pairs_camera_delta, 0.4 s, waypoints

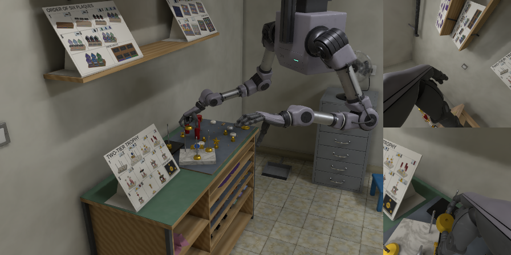R -16 7 2093, -4 100 6, -97 -5 22, 23, tips 15 21 109, 23 73 109, 5 45 63, -12 43 56, -28 40 51. L 214 26 1349, -68 73 2, 71 65 26, 96, tips 15 12 123, 26 -105 124, 5 -106 125, -16 -106 122, -40 -102 103. Base. Camera 975, -4 -92 -38

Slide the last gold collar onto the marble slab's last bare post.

R: position x=-27 y=+2 z=-34 rotation rx=-0.4 ry=-11.0 rz=-4.5 grip=-14 thumb thumb_x=+3 thumb_y=+10 thumb_z=-3 index index_x=-1 index_y=-9 index_z=-3 middle middle_x=+0 middle_y=+0 middle_z=+0 ring ring_x=+0 ring_y=+0 ring_z=+0 little little_x=+0 little_y=+0 little_z=+0 | L: position x=+0 y=+0 z=+0 rotation rx=+0.1 ry=+0.0 rz=+0.0 | base forward=+0 left=+0 turn_left=+0.0
